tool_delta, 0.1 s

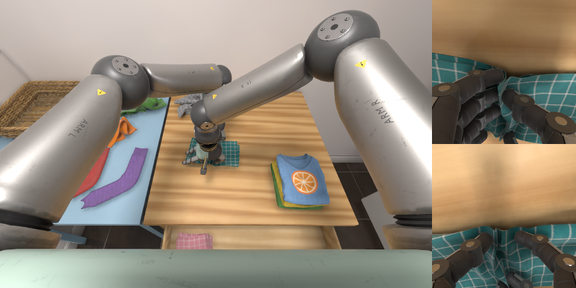R -23 624 358, 1 99 14, -99 -1 11, 23, tips 0 -22 145, 23 101 131, 0 20 147, -23 98 133. L -11 622 447, -1 99 -17, 100 0 -6, 0, tips 0 7 143, 23 -10 146, 0 -11 147, -23 -9 146. Base. Head 0 54. Camera 1444, 0 82 58, 100 0 0

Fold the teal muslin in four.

R500500502500500500499t500500500i500503497m500500499r500504496 L500500501500500500500t500493497i500499500m500507498r500500500 B500500500 E500500
